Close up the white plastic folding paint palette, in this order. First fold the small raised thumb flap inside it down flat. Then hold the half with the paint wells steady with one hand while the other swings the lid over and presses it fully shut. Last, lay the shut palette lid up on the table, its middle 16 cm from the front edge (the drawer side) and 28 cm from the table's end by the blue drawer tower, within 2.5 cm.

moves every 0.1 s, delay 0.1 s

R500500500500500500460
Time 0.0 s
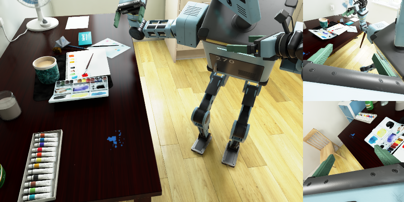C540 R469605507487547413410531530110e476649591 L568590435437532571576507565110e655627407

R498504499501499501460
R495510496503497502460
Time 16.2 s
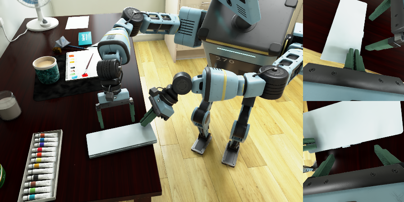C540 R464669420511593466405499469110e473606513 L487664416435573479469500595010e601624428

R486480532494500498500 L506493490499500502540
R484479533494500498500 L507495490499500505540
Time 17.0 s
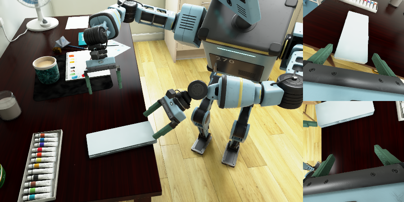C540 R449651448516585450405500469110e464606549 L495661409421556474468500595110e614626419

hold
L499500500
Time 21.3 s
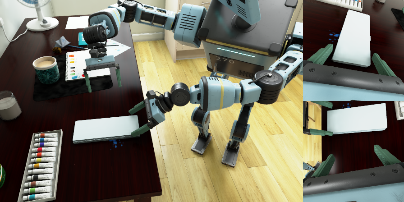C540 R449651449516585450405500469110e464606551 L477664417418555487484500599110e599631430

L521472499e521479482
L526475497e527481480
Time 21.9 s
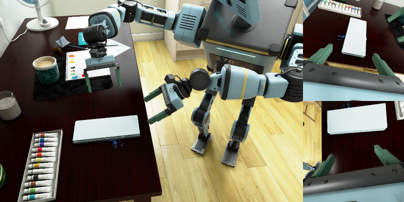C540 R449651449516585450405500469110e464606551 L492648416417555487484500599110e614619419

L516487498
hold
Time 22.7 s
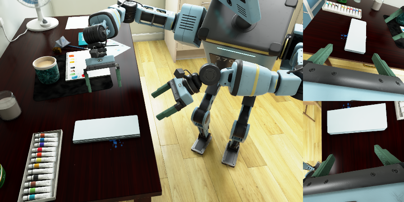C540 R449651449516585450405500469110e464607551 L499642416418555487484500599110e622615416

hold
hold
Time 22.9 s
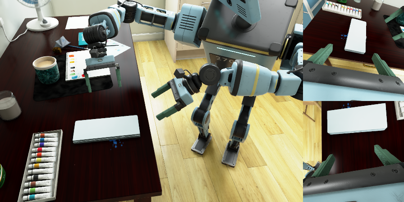C540 R449651449516585450405500469110e464607551 L499642416418555487484500599110e622615416

hold
hold
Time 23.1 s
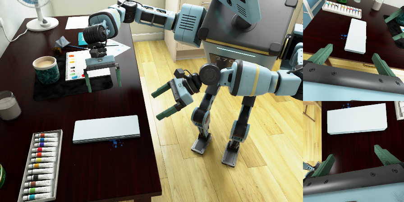C540 R449651449516585450405500469110e464607551 L499642416418555487484500599110e622615416

done
